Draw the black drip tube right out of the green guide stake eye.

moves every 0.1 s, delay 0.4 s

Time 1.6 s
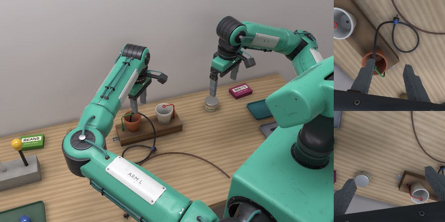C545 R551692477501600500433501426110e624677516 L480715474500600499454499411046e456665384

hold
hold
hold
hold
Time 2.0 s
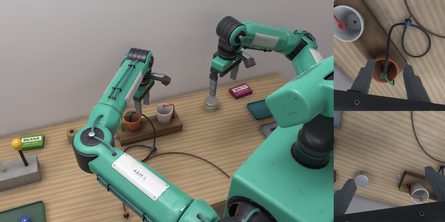C545 R550692476501600500433501426110e624677516 L481720478500600500457500410046e458668387

L500498497
hold
hold
hold
L500509499500500500494
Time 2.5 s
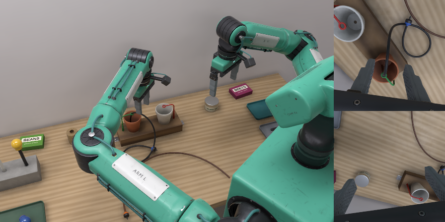C545 R550692477501600500433501426110e624677516 L481720477500600500457500410046e458668387

L500519500500500500489
L500524501
L500523501500500500494e503509504
Re499502500 L500521501e503509503
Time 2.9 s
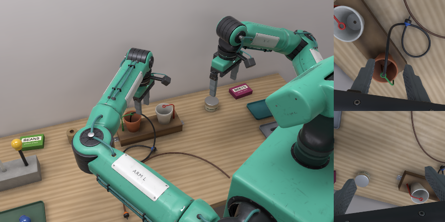C545 R551692477501600500433501426110e624677516 L481723477500600500457500410035e458669387

L500515501501500501500
L500508500
hold
L500499498
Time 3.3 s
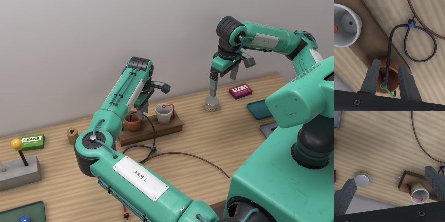C545 R551692477501600500433501426110e624677516 L481732479500600499457500410029e459673388

L500499498500500500471
hold
hold
hold
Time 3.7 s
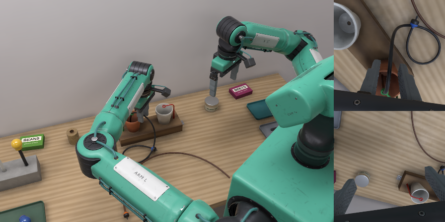C545 R550692477501600500433501426110e624677516 L481734479499600500457500410029e459675388

hold
hold
L504487497
L508475496
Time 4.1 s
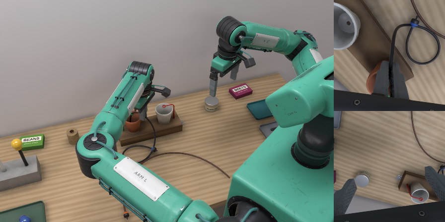C545 R550692477501600500433501426110e624677516 L480734479499600500457500410004e459675388

L511466495
L512464493
L513462493e502480502
L514463493e502480500
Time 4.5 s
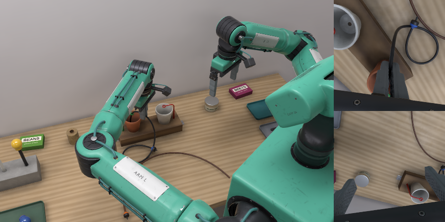C545 R550692477501600500433501426110e624677516 L482729478500600500457500410004e458672388

L515467493e503482501
L513472494
L508482496
hold
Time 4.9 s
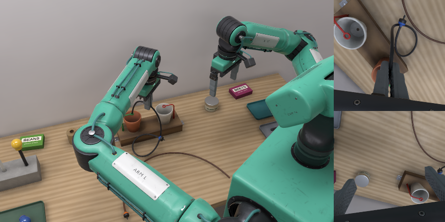C545 R551692477501600500433501426110e624677516 L488712476499600500457500410004e458664387

L500499498
hold
hold
hold
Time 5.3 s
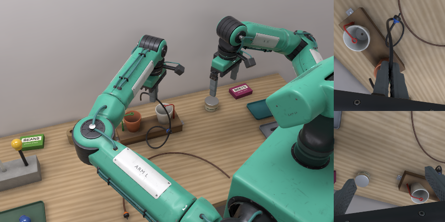C545 R551692477501600500433501426110e624678516 L491706475499600500457500410004e459660387

hold
hold
hold
hold
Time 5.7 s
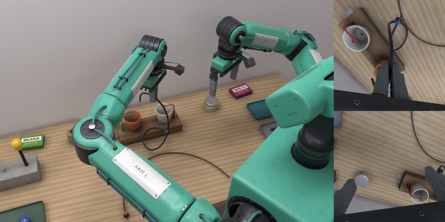C545 R550692477501600500433501426110e624678516 L491707475499600500457500410004e459660387

L491500491500504500500
L482503484500508500500
L472506477500511499500
L467509472500514499500
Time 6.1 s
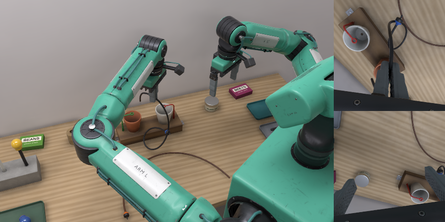C545 R550692477501600500433501426110e624678516 L491707475499600500457500410004e459660387

L462513470500516500500e478510467
L461517470500517500500e480508467
L461520471500517500500
L461524471500517500500
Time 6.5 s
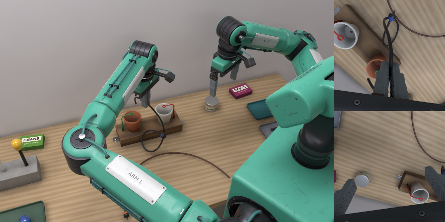C545 R550692477501600500433501426110e624678516 L480709466500600500443500418004e451663377

L461526473500517500500
L462529475499518500500
L464532478500518501500
L465534479500517501500
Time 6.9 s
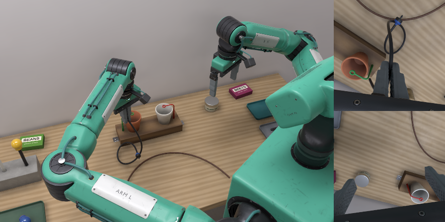C545 R551692477501600500433500426110e624678516 L462720453501600501422501437004e443668363

L466536480500514501500e495515481
L467537482500511500500e497516485
L469539484e498517488
L471540485e499517491
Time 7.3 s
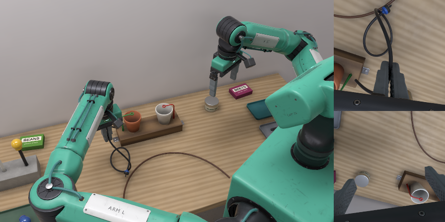C545 R550692477501600500433501426110e624678516 L446734444500600500409500459004e439675352

L474537487
L478531490
L484525493
L489518495
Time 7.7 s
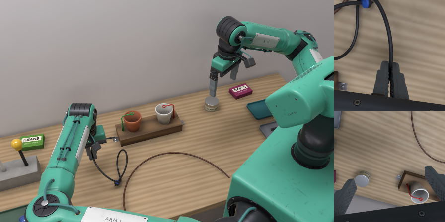C545 R550692476501600500433501426110e624678516 L433751437501600500406501466004e438682345

L494509497
hold
hold
L501499499
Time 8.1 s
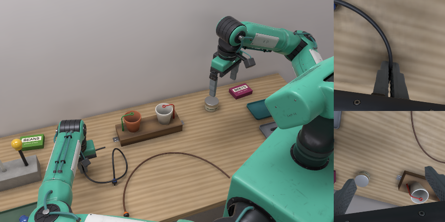C545 R550692476501600500433501426110e624678516 L427760435501600500406501466004e438688344

hold
L501499499500501500500
hold
L501499499500500500526
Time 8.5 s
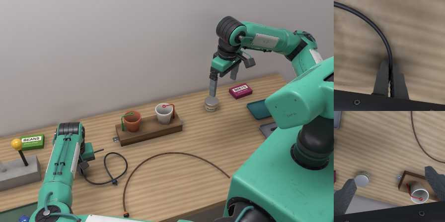C545 R550692476501600500433501426110e624678516 L426761435501600500406501465004e439688344

hold
hold
hold
L500497500500500500516
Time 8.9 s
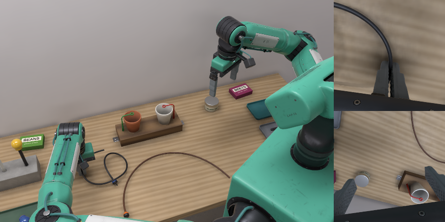C545 R550692476501600500433501426110e624678516 L426761435501600500406501466026e439688344

L500483500
L501467499500500500525
L501454498e497477498
L501447498500500500540
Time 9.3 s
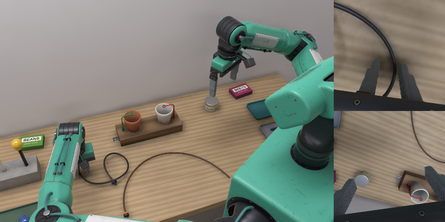C545 R550692476501600500433501426110e624678516 L426760435501600500406501466046e439688344

L500443499500500500539
L501445500500500500500
L501451500
Re498501500 L501461499e500482503
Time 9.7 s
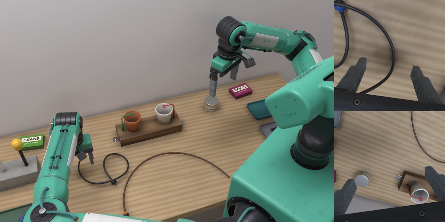C545 R550692476501600500433501426110e624677516 L426741434500600500406500466103e437679342

L501477499
L501491499
hold
hold
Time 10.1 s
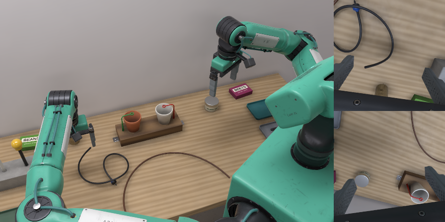C545 R550692476501600500433501426110e624678516 L426723435500600500406500466110e437671342

hold
hold
hold
hold
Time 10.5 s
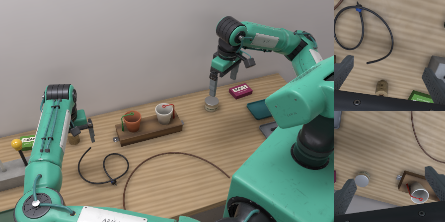C545 R550692476501600500433501426110e624678516 L426721435500600500406500466110e437669342

hold
hold
hold
hold
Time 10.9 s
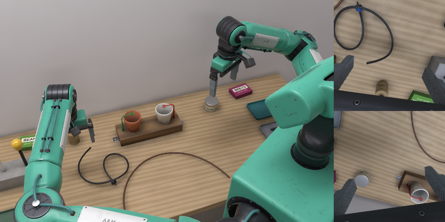C545 R550692476501600500433501426110e624678516 L426721435500600500406500466110e437669342

hold
hold
hold
hold
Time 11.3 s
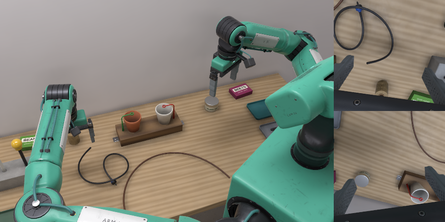C545 R550692476501600500433501426110e624678516 L426721435500600500406500466110e437669342

done
